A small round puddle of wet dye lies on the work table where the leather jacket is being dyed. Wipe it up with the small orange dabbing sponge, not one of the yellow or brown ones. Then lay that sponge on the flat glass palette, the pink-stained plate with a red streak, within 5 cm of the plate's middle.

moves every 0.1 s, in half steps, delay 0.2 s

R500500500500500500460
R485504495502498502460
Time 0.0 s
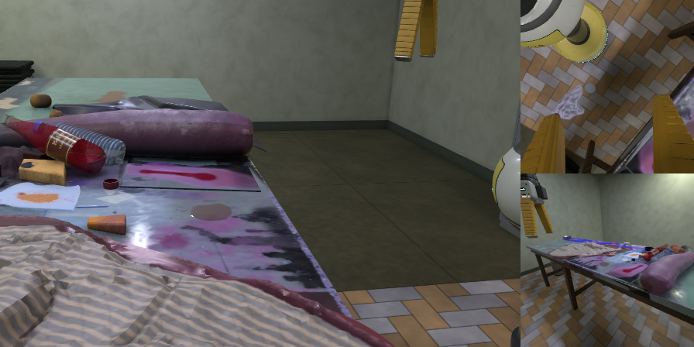C517 R575520513500600500445500417111e677417510

R460510484503494507460
R431518475504490511500
R411524467504488513460
R403526463504490513471
R397528462502490513500
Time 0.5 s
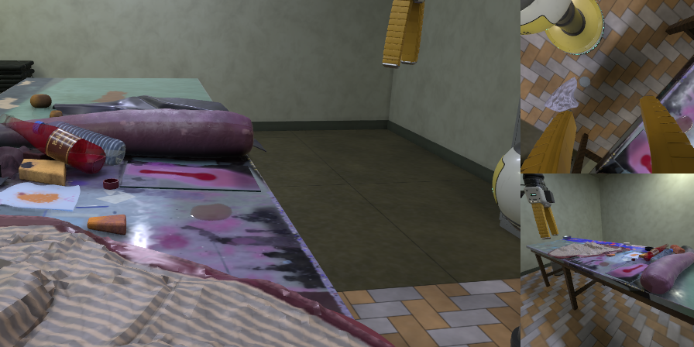C517 R563524509494600503450499413072e666415511

R399526463502490513500
R399526463504490513500
R399526463503488515500
R398528460503488515500
R399526463503490515500
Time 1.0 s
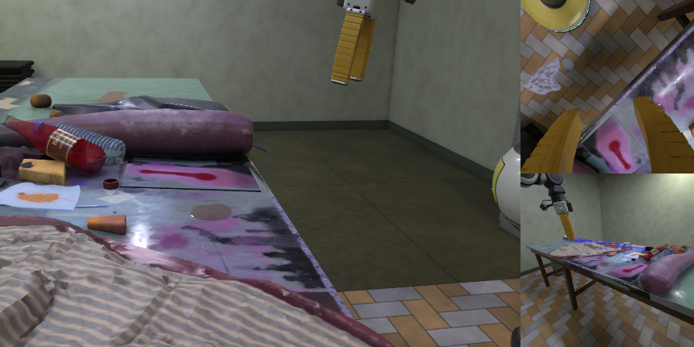C517 R536531499483598505459498409071e641416508

R399526463504490513500
R399526463504490513500
R399526463504490513500
R399526463503488515500
R399526463501488514500
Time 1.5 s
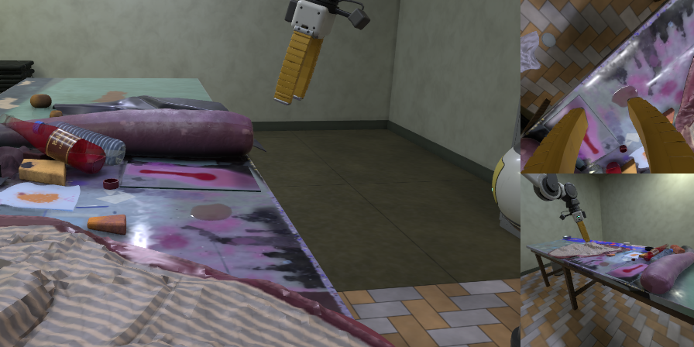C517 R509538489473596507467497405057e619424503

R399526463501490514500
R397526462504490513500
R399526463504488513500
R397526462503488515500
R399526463503490515500
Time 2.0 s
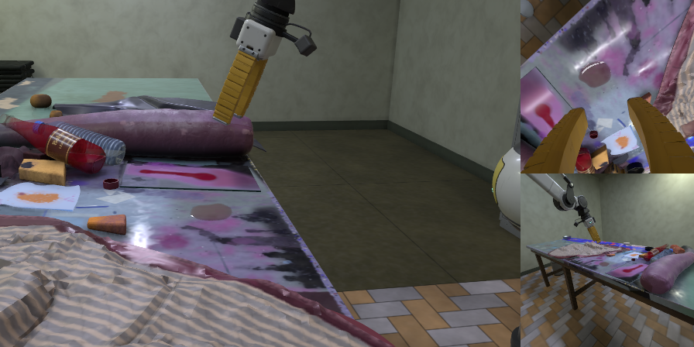C517 R483545479462592506478497403057e601436497

R399530463503490515500
R401536465503490515500
R402544469503488515500
R409552473504488513500
R411562473504488513500
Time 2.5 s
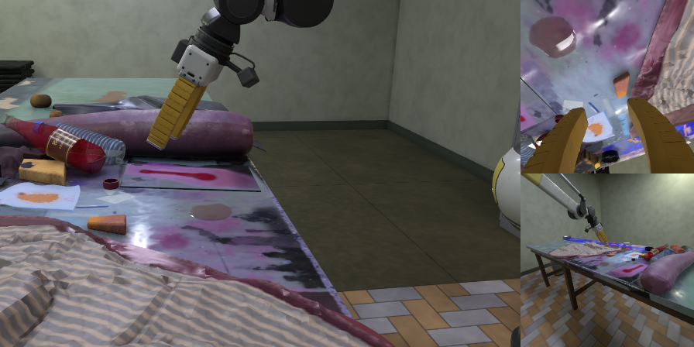C517 R457555469451587505487499401057e584454491

R423568479502492511500
R437572486
R456564494
R472552499
R486530501
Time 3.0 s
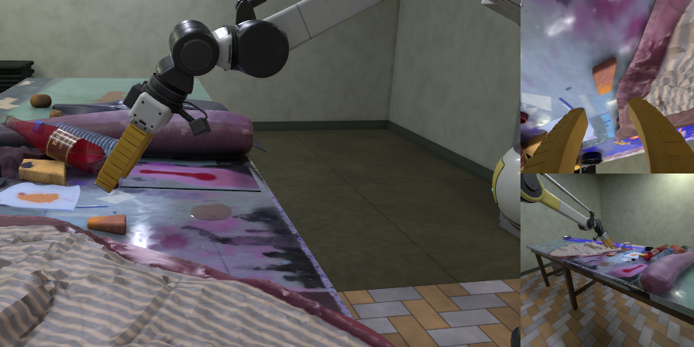C517 R438572464446584504493500400057e572479488

R496510501500500502500
hold
R500500500
hold
R502512502500504498500
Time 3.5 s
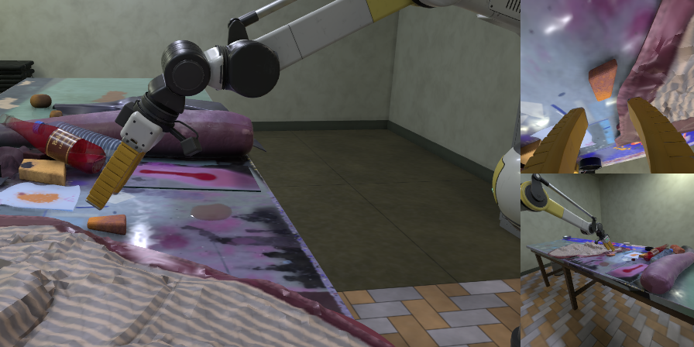C517 R437576464445584504493500400057e571484488

R506530503500508492500
R506542503500508490500
R502542502
R502536502
R500530500
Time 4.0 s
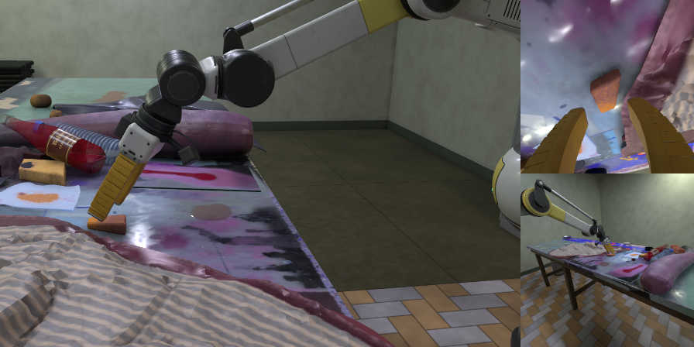C517 R437584465450586506488500401057e570491487

R500520500
R500510500
hold
R500498500500500500462
hold
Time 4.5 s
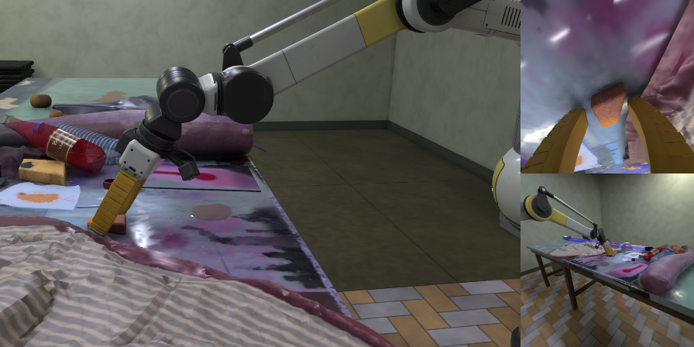C517 R437588465450586506488500401057e569494487

hold
hold
hold
hold
hold
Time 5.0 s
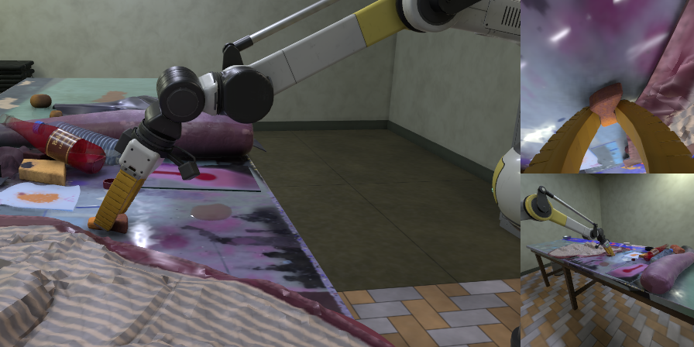C517 R437588465450586506488500401021e569494487

hold
R502480500
R508458501
R529446509
R550452516
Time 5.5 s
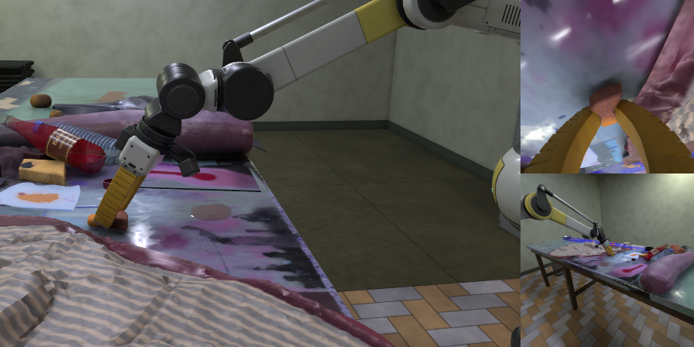C517 R438584465450586506488500401021e570489487

R569470523
R584488528
R592502532
R590508531500502498500
R580518527
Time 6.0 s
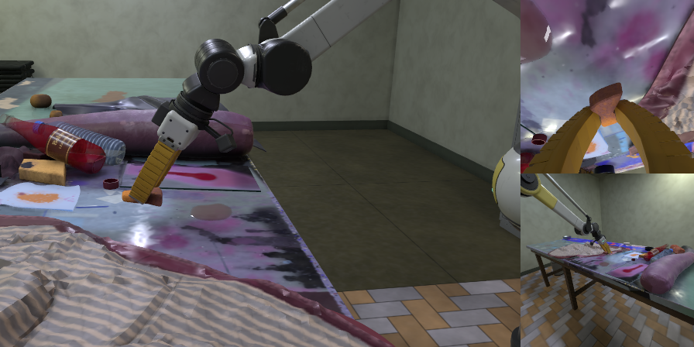C517 R456577471449586506488500401021e578466490

R569524523
R550524518
R534522513
R517514507
hold
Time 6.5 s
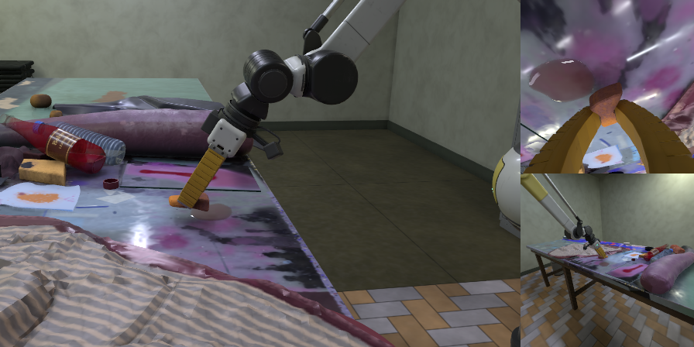C517 R472582476449586506488500401021e582458491

R500502500
hold
R500502500
R500516500
R500530502
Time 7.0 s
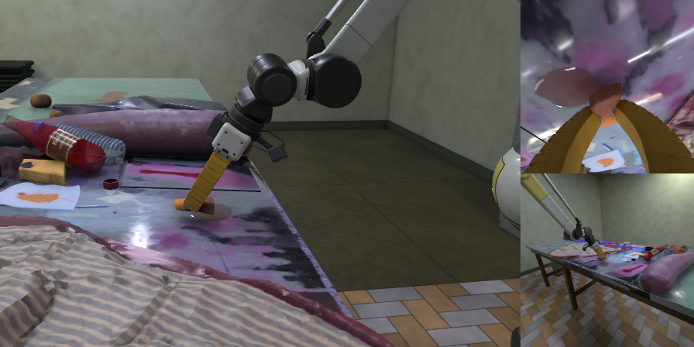C517 R473583477450586507487500401021e582459491

R502532513
R503522527
R506510542
R507504548
R506502552
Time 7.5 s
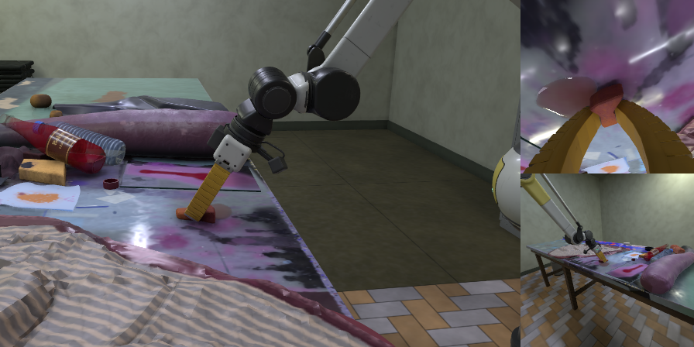C517 R474589482449586506488500401020e579462493

R506502552
R506502554
R506502552
R509502549
R516500544
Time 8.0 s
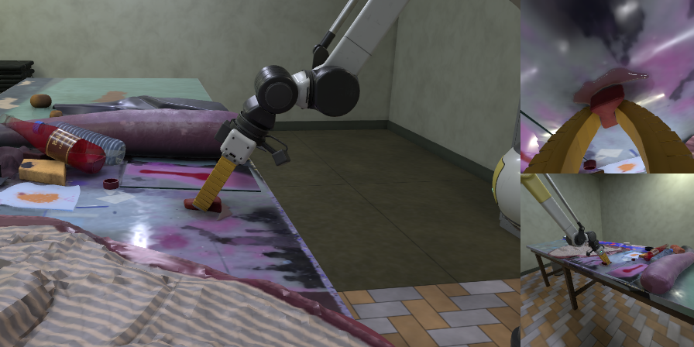C517 R475589495450586506488500401020e579460500

R531500528
R542500506
R534502480
R520502461
R505502452
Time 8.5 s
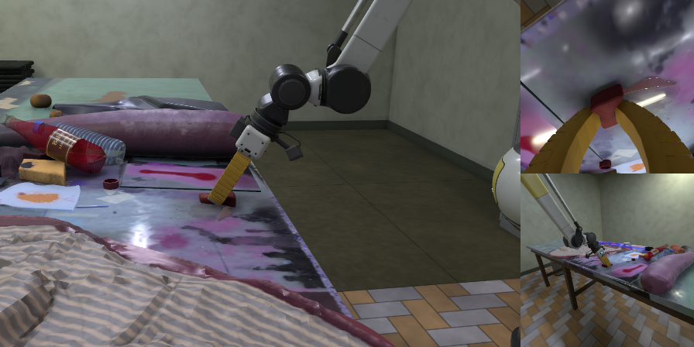C517 R483589500449586506488500401020e581457502

R496500448
R492502446498500498500
R494502448
R493502450
R494500448
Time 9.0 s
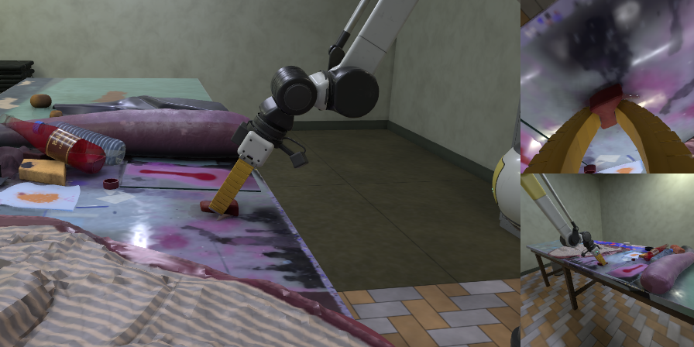C517 R483589487450587506487500401020e581457495

R494500448
R493494450
R494474468
R496450489
R492436513
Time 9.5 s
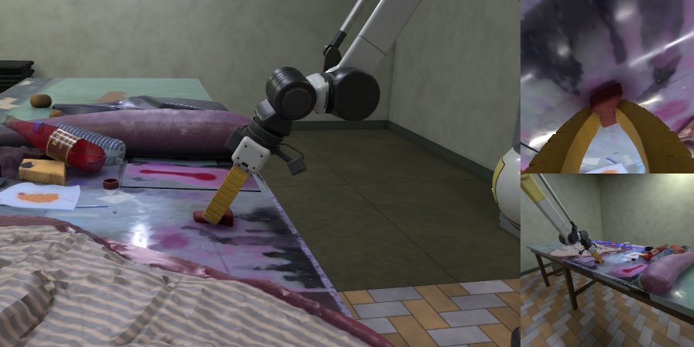C517 R481587475450587507487500401021e583458490

R483438525
R478456530
R480474529
R486488518
R495496505
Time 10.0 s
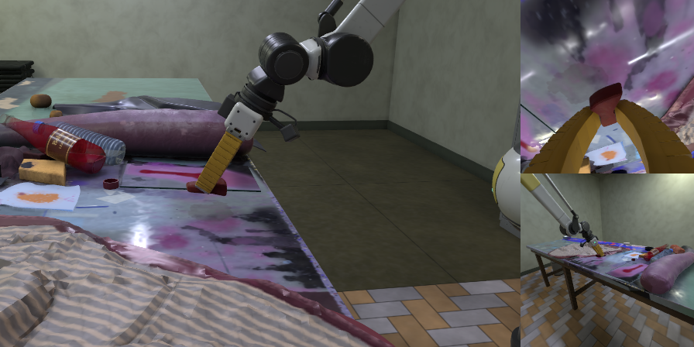C517 R477574480451587506487500401021e587450494

hold
hold
R493502527
R486504554
R478504583
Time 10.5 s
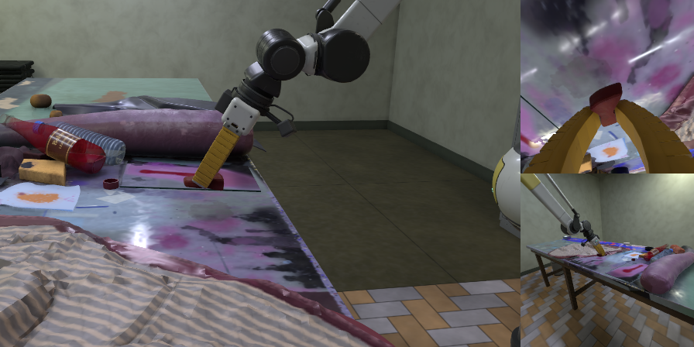C517 R476573482450587506487500401021e587450495

R474504597
R472506607500500502500
R471506609
R471506609
R472506607502500500500
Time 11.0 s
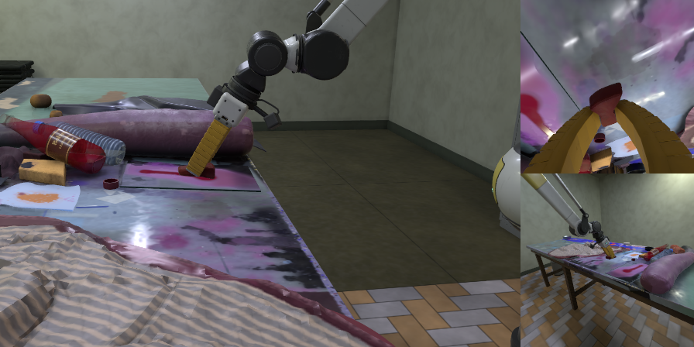C517 R470575507450586506488499401021e583453507

R472506605
R472506607
R473512601
R476522593
R484536564
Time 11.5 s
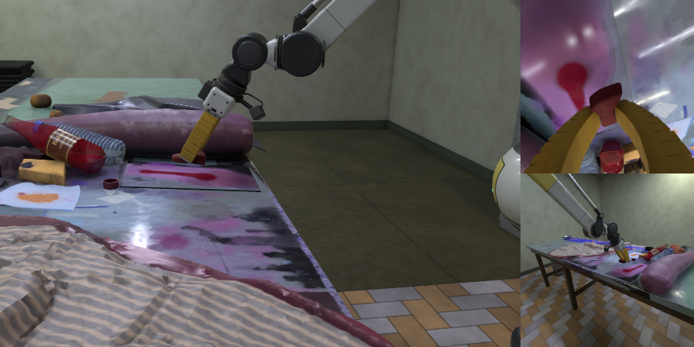C517 R462577535450586506488500401021e580459520

R491546535
R496542511
R500530502
R500516500
hold
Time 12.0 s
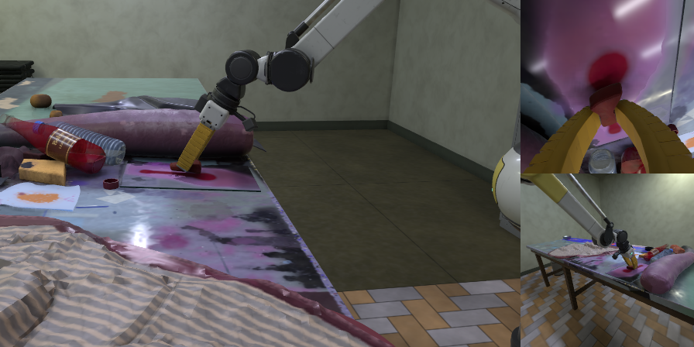C517 R460586544450586506488500401021e576468525

R500500498
hold
hold
hold
R500500500500500500540
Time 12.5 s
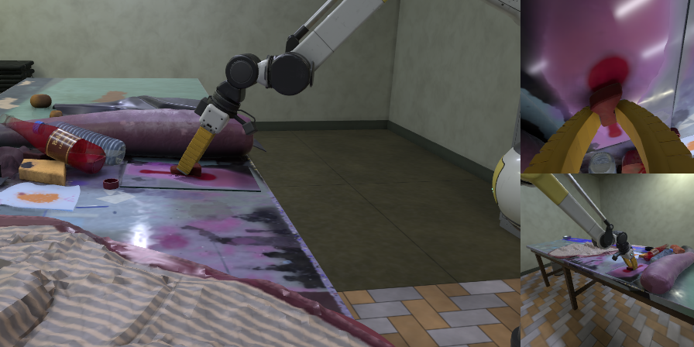C517 R460587544450586506488500401021e575468525

hold
hold
hold
hold
hold
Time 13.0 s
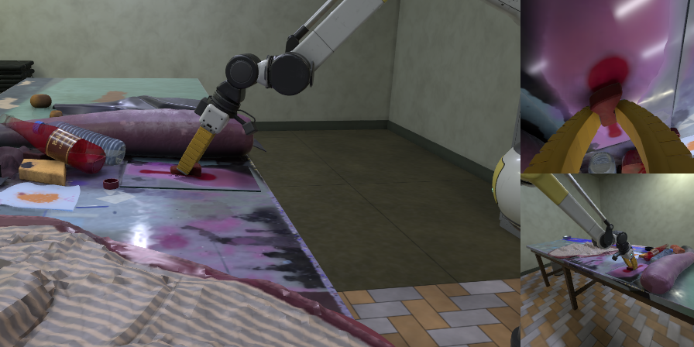C517 R460587544450586506488500401033e575468525

hold
hold
R500488500
R500468500
R500442500
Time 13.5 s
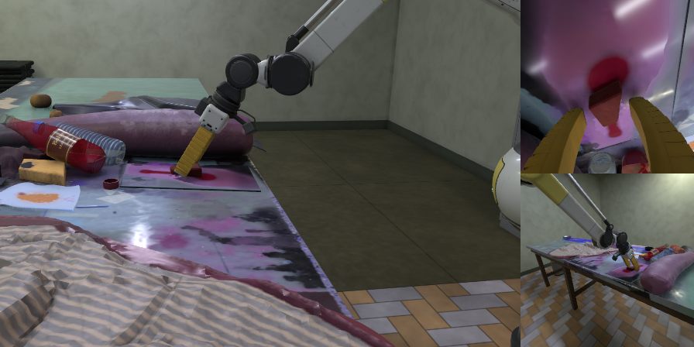C517 R460586544450586506488500401061e576467525

R500420500
R500412500
R500418500
R500432500
R500450500
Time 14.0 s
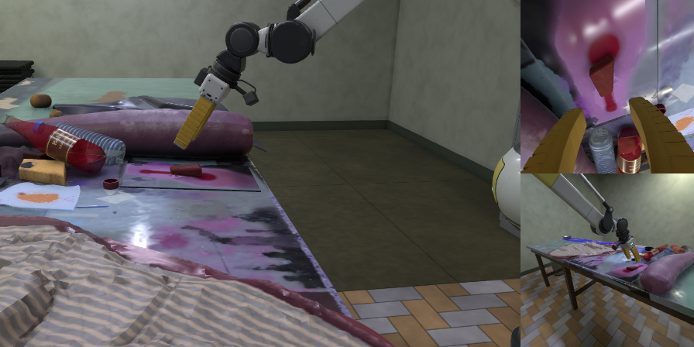C517 R460567544450586506488500401061e582456524

R500470500
hold
hold
hold
hold
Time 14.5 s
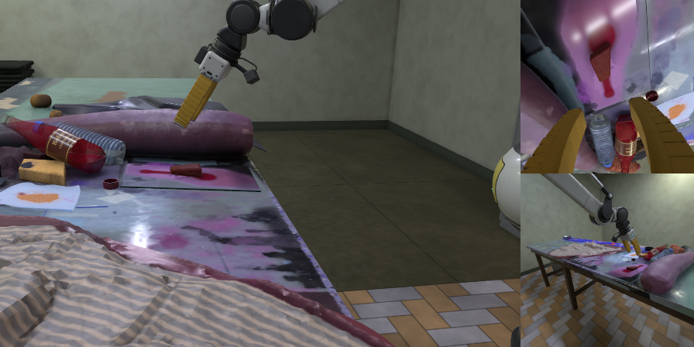C517 R460559544450586506488500401061e585452523

hold
hold
hold
hold
hold
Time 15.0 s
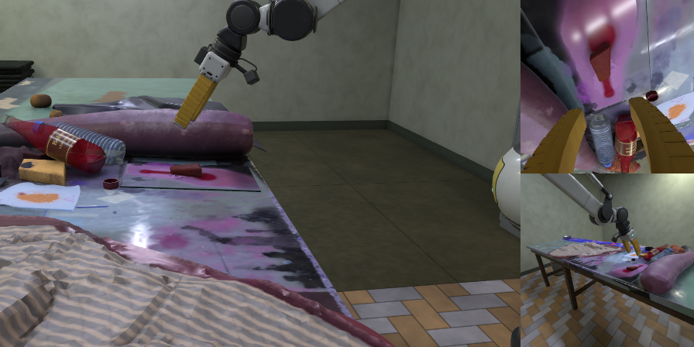C517 R460559544450586506488500401061e585452523

hold
hold
hold
hold
hold
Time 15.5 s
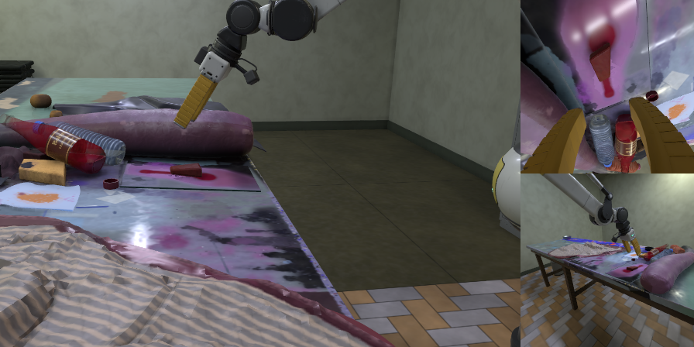C517 R460559544450586506488500401061e585452523

hold
hold
hold
hold
hold
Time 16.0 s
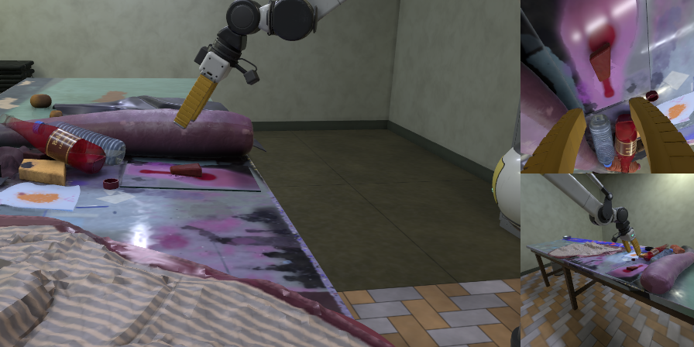C517 R460559544450586506488500401061e585452523

done
